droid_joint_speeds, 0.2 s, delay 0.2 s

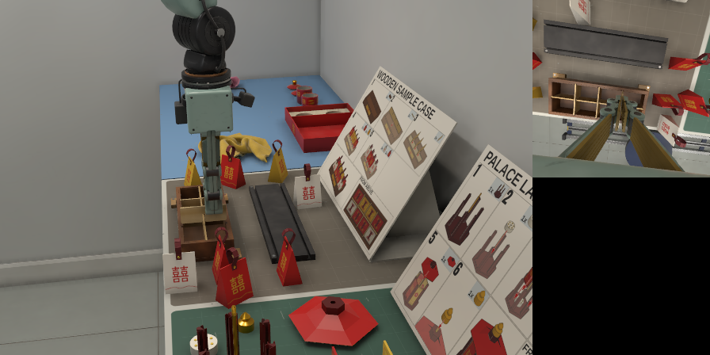R joints -30 52 103 0 25 30, 701 390 89, -1 0 -100, 0 -100 0, 1. Torso joints 225. Camera 644 -803 651, 12 91 -40, 99 -15 -3

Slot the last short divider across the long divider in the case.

[0.00, 0.03, 0.00, 0.00, -0.03, 0.00, 1.00, 0.000]
